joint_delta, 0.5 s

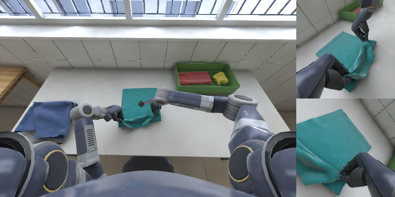R joints 29 58 -104 94 42 -71 58, 410 -41 833, -32 -10 -94, 90 28 -33, 0, tips 12 38 125, 22 52 126, 4 52 126, -12 46 120, -28 49 109. L joints 17 -8 0 114 33 -92 -29, 340 159 869, -24 -26 -94, -90 43 11, 0, tips 16 -38 125, 21 -50 126, 2 -48 126, -13 -47 122, -27 -49 109. Torso joints 640. Base. Head 0 58. Camera 102 0 1487, 53 0 -85, 0 -100 0

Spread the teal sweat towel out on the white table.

R455506547394553521437500t507537482i497479490m501490494r500499499 L482567480451474499564500t503467484i498520491m503511494l500500500 B500500500
